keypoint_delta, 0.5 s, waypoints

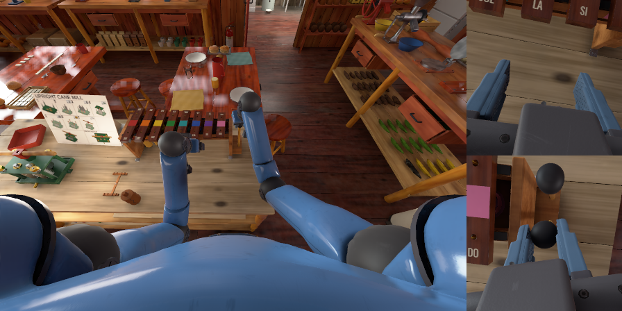R 33 560 541, -11 90 42, 97 0 25, 29. L -175 549 395, 1 83 55, 100 -1 -1, 75. Base. Head 0 57. Camera 1604, 0 84 54, 100 0 0

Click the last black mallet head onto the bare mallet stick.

R500505499484501496515501504 L500500500
